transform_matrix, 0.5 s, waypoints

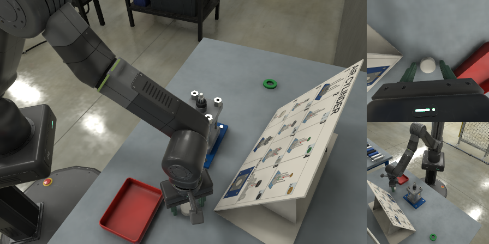R 549 -342 15, 0 0 -100, -100 -9 0, 61. Base. Camera 501 -616 660, 12 64 -76, 97 -23 -4
matrix: 0.086 -0.996 -0.004 0.549 -0.996 -0.086 0.001 -0.342 -0.001 0.004 -1.000 0.015; gripper: 0.061
base: 0.000 0.000 0.000

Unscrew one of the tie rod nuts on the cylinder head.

matrix: -0.004 -1.000 -0.005 0.555 -1.000 0.004 0.002 -0.331 -0.002 0.005 -1.000 0.059
